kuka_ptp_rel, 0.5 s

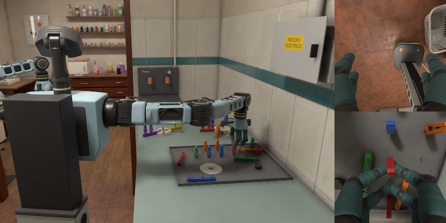R joints 73 87 -72 52 -91 90 133, 346 -706 70, 0 0 -100, 98 22 0, 5, tips 19 -10 130, 19 11 131, -19 5 128, -19 -5 128. L joints 138 65 -118 113 114 -98 134, 406 282 226, 0 0 -100, 0 -100 0, 112, tips 19 66 131, 19 -66 131, -19 -66 131, -19 66 131. Torso joints 699. Base. Camera -861 -482 582, 95 9 -28, 10 -100 -1

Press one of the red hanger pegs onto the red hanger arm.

R: PTP_REL {A1 3.25, A2 7.80, A3 4.19, A4 19.93, A5 0.24, A6 8.21, A7 -14.21}
R: GRIP(0.0)
